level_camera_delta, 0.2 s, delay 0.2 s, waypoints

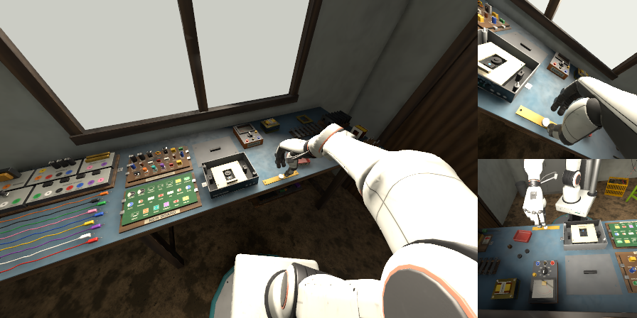R 204 540 470, -1 100 1, -28 -1 96, 31, tips 21 40 177, 34 92 178, 9 93 178, -14 57 93, -30 56 84. Base. Head 4 45. Camera 606, 0 71 70, 100 0 0

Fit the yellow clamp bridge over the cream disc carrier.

R514514503500491499501t500500499i499500500m501499500l500500500 B500500500 E505499
